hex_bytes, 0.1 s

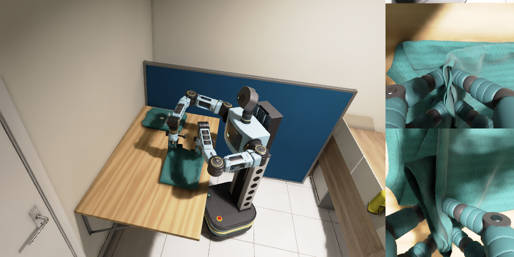R -49 1134 1200, -1 100 -3, -20 -3 -98, 0, tips 18 -18 129, 19 -1 129, -19 6 132, -19 -10 132. L 138 1134 1165, 0 100 -3, -20 -3 -98, 1, tips 19 8 130, 19 -9 131, -19 -5 131, -19 12 130. Base. Camera 1259, 5 62 78, 100 -8 0

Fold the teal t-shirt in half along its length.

8007E48277C97EB7FCFFF8008008008008008008008008008008008008017E781C7B3811802FFF800800800800800800800800800800800800800800800
